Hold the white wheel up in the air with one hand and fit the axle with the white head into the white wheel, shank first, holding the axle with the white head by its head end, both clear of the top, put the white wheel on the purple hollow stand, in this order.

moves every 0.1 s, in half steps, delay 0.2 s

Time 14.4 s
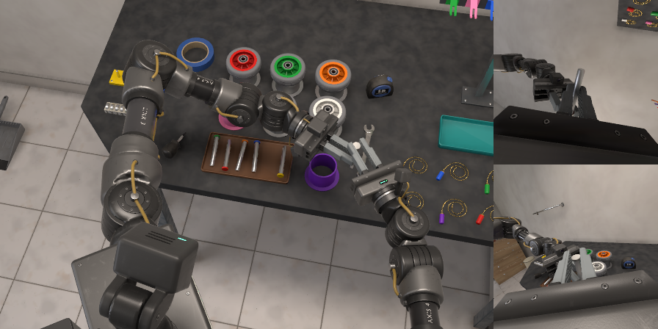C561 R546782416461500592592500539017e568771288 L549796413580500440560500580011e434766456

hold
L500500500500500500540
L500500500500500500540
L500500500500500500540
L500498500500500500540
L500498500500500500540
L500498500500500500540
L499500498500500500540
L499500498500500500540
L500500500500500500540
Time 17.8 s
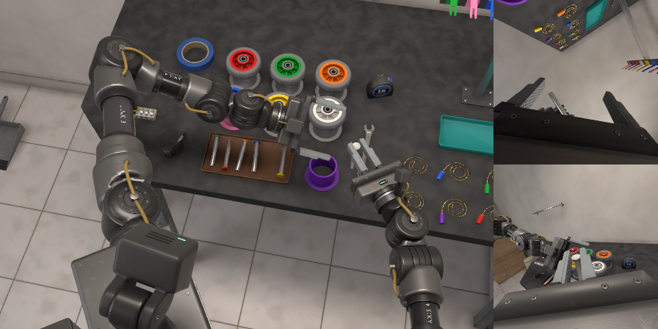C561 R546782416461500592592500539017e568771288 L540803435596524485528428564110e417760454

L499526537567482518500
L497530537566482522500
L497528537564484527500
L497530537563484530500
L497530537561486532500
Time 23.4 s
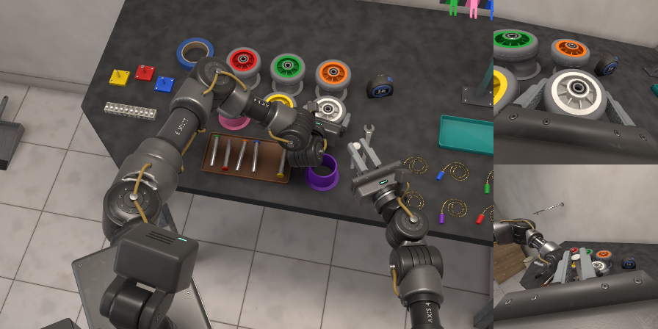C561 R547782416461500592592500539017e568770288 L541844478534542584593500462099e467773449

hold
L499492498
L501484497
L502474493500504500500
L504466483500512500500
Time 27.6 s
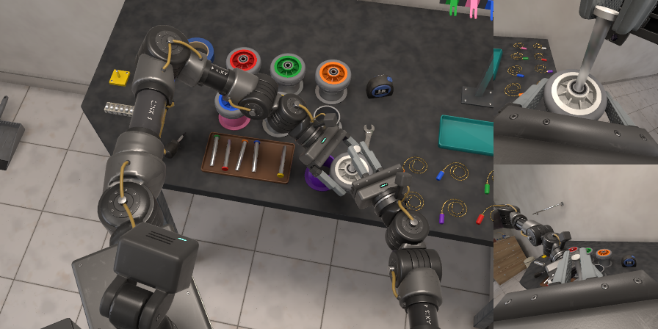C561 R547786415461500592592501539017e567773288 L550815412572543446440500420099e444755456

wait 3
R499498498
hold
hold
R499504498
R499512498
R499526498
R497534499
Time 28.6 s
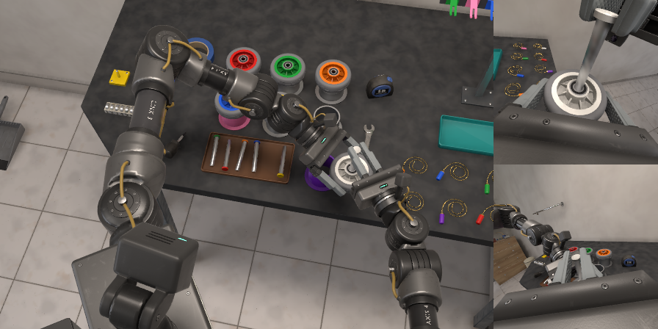C561 R547786415461499592592501539017e567773288 L550815412572543446440500420099e444755456

R497538499
R499538498
R499538498
R499544498
R499542498
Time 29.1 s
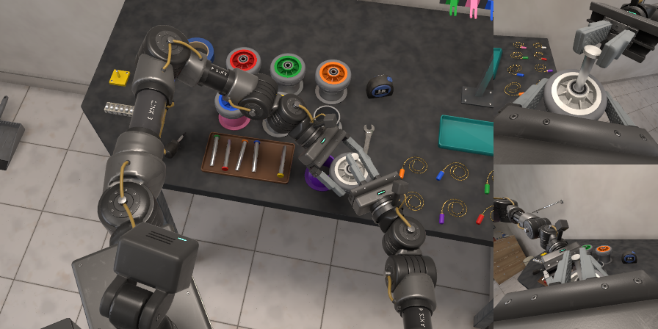C561 R547793415461499592592500539017e565778289 L550815412572543446440500420099e444755456

R499540498
R498530501
R497522499
R499514498
R499508498
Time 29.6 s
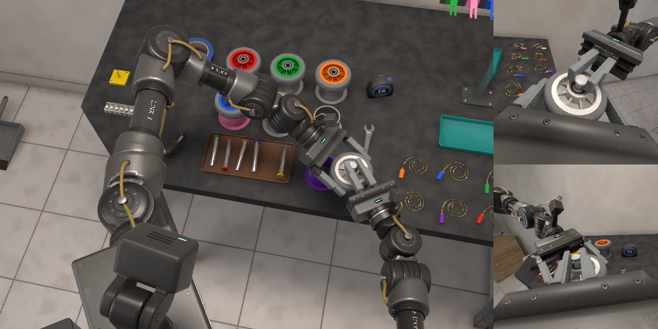C561 R547804415461499592592501539017e563784290 L550815412572543446440500420099e444755456

R499504498
hold
hold
hold
R499498498500500500515
hold
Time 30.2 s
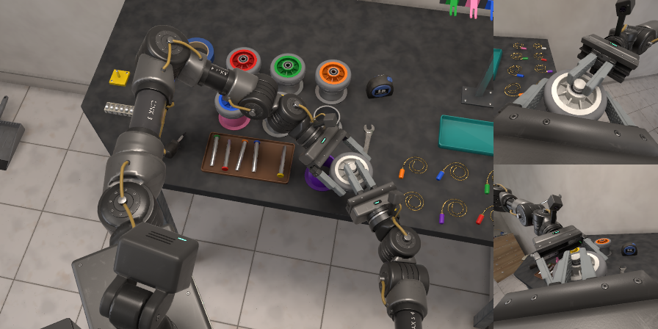C561 R547805415461499592592501539017e562785290 L550815411572543446440500420099e444755456

hold
hold
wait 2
R502498493
R507496485 L498500501
R515490466 L495502508500496500500
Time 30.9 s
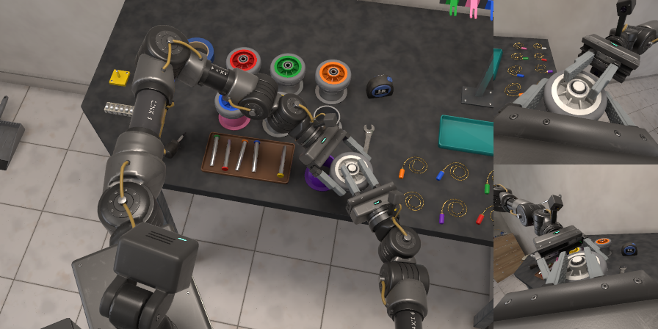C561 R547805415461499592592501539032e562785290 L550815412572543446440500420099e444755456

R521484449 L489504521500492500500
R528478427 L478510543499482498500
R534476414 L467516564499474498500
R534476414 L457524578499468498500
R529478423 L456528583500466500500
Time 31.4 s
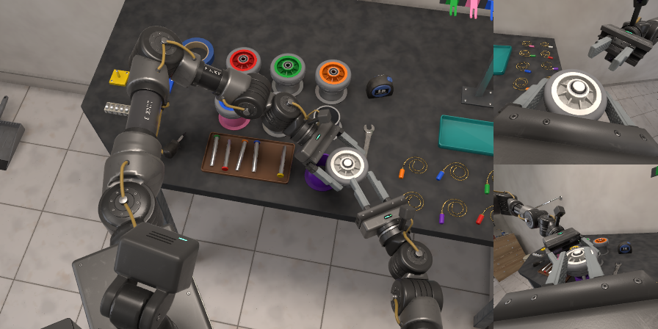C561 R552802403462500592592501538032e568783280 L548817418577542452447500415099e440756457

R522484445 L461540572500470500500
R514492465 L471548554500476500500e484512497
R507496485 L483560530500486500500e504520499
L493566515e521532499
L497568503e527536498
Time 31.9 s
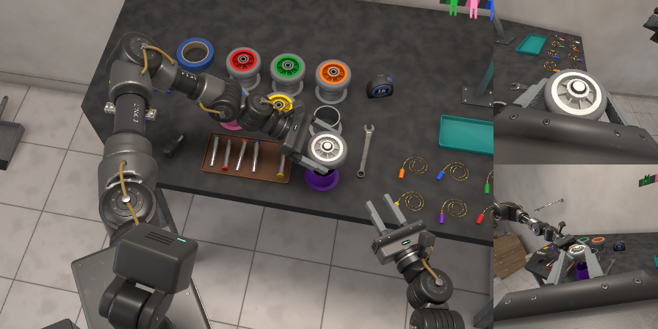C561 R558798389461500592592501539032e575779264 L539827435586542472469500405099e427759456

L500558500
L499544498
L499532498
L499520498
L499510498
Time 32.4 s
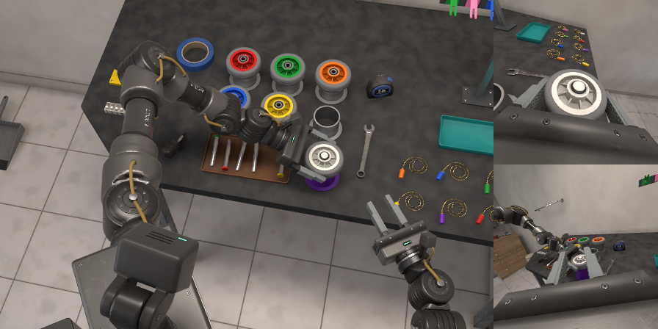C561 R558798389461500592592501539032e576779263 L538841436587542473470500405099e433766456

hold
L498500501
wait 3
L500500500502500499511
hold
hold
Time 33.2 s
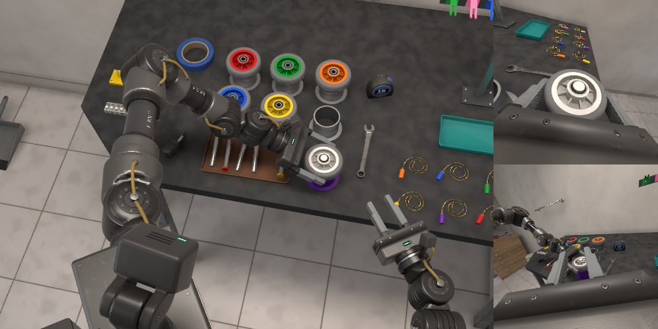C561 R558798389461499592592501539032e576779263 L538844436587542473470500405099e434768455

hold
L499500498
hold
L497496499
L494492502
L484482504
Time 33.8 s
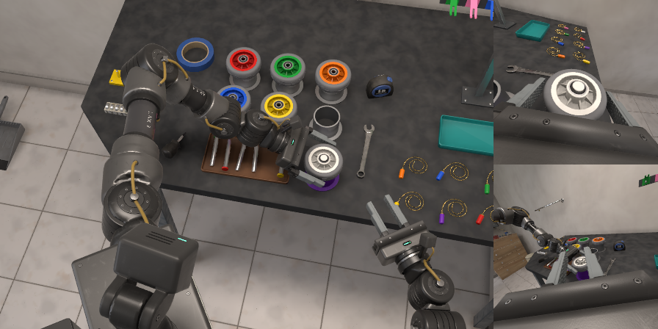C561 R558798389461499592592501539032e576779263 L538844436587542473470501405110e434768455

L469468509
L456450513
L442434518
L436426518
L431424520498500501500
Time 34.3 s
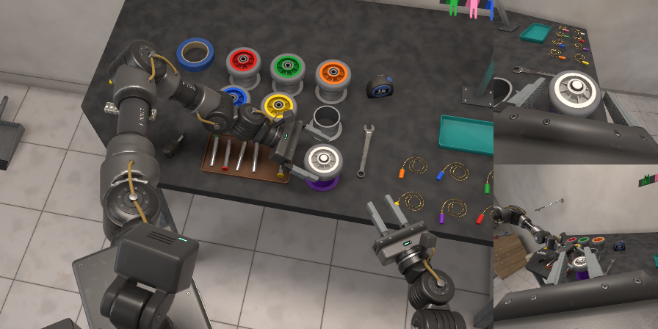C561 R558798389461499592592501539032e576779263 L533838438587542473470501405110e426764455

L441434518
L456450514
R500500500 L475470507
hold
hold
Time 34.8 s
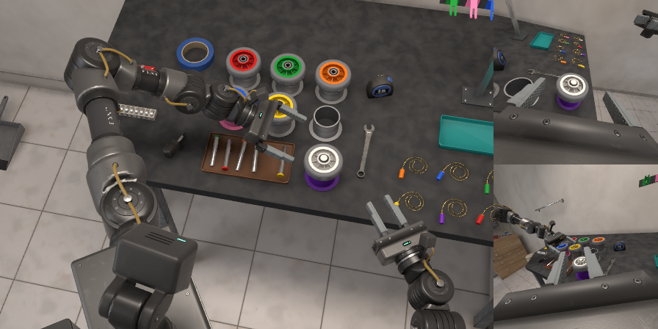C561 R558798389461499592592500539032e576779263 L518821442587542473471500404110e404757451

hold
hold
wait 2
L500502500
hold
L500500500
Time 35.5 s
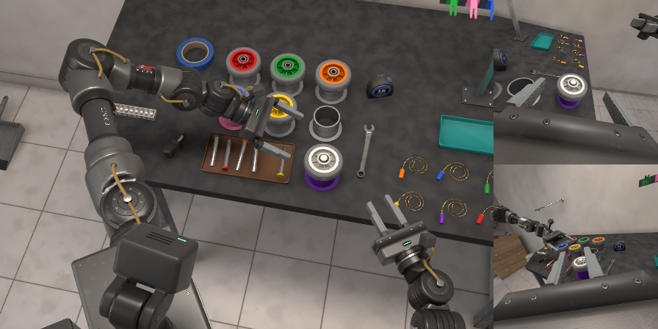C561 R558798389461499592592501539032e576779263 L516819443587542473470500405110e402757450

hold
hold
hold
hold
hold
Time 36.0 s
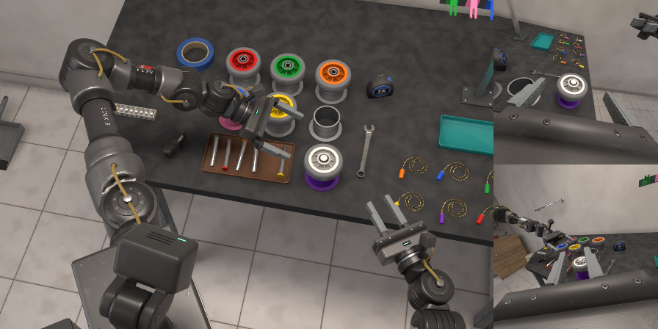C561 R558798389461499592592501539032e576779263 L516820443587542473470500405110e402757450

hold
hold
hold
hold
hold
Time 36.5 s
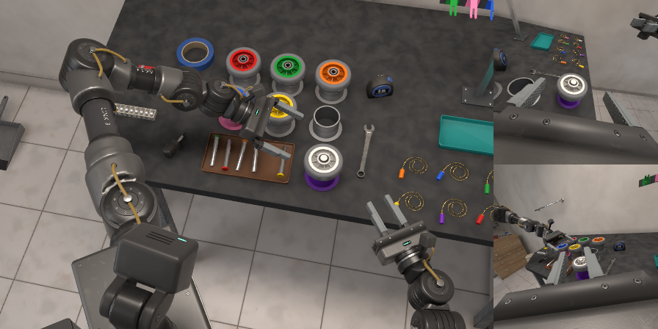C561 R558798389461499592592501539032e576779263 L516820443587542473470500405110e402757450

done
